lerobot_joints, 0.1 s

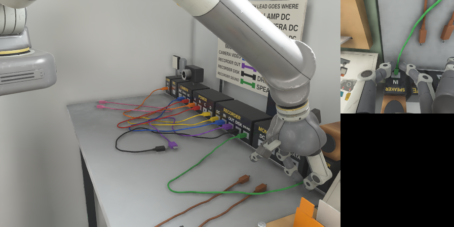R joints 82 68 39 76 -49 39 -123, 493 -585 903, 33 -9 -94, 27 96 0, 6, tips 0 -16 176, 30 124 157, 0 13 178, -30 124 157. Torso joints 879. Base. Camera -112 -824 1267, 62 71 -34, 75 -66 0
{"j1.pos": 82.1, "j2.pos": 68.2, "j3.pos": 39.5, "j4.pos": 76.1, "j5.pos": -48.5, "j6.pos": 39.2, "j7.pos": -122.9, "grip.pos": 4, "thumb_x.pos": 0.0, "thumb_y.pos": -16.1, "thumb_z.pos": 176.1, "index_x.pos": 30.3, "index_y.pos": 124.4, "index_z.pos": 157.3, "middle_x.pos": 0.0, "middle_y.pos": 13.3, "middle_z.pos": 178.3, "ring_x.pos": -30.3, "ring_y.pos": 124.1, "ring_z.pos": 157.4, "t1.pos": 879.2, "forward.pos": 0.0, "left.pos": 0.0, "turn_left.pos": 0.0}

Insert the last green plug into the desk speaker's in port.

{"j1.pos": 82.0, "j2.pos": 68.2, "j3.pos": 39.4, "j4.pos": 76.1, "j5.pos": -48.5, "j6.pos": 39.2, "j7.pos": -122.9, "grip.pos": 0, "thumb_x.pos": 0.0, "thumb_y.pos": -15.0, "thumb_z.pos": 176.1, "index_x.pos": 30.3, "index_y.pos": 125.2, "index_z.pos": 156.8, "middle_x.pos": 0.0, "middle_y.pos": 11.3, "middle_z.pos": 178.3, "ring_x.pos": -30.3, "ring_y.pos": 125.1, "ring_z.pos": 156.3, "t1.pos": 879.2, "forward.pos": 0.0, "left.pos": 0.0, "turn_left.pos": 0.0}
